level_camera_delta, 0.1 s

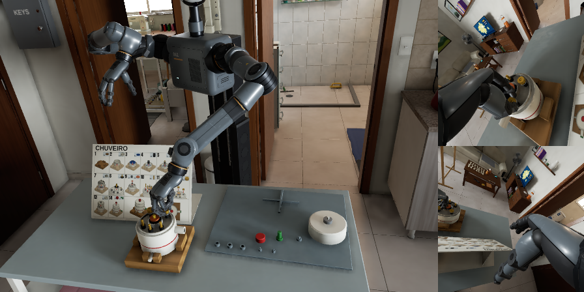R -410 426 1218, 0 100 0, -67 0 -74, 96, tips 17 -13 122, 29 106 123, 6 107 125, -18 107 121. L -243 717 898, -1 100 0, 76 1 65, 10, tips 17 -33 123, 25 -58 124, 6 -61 125, -13 -40 59. Camera 1717, -4 48 88, 100 8 0

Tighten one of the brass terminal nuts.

R500500500 L499500499500473500501t500500500i500498500m500499500r500500501
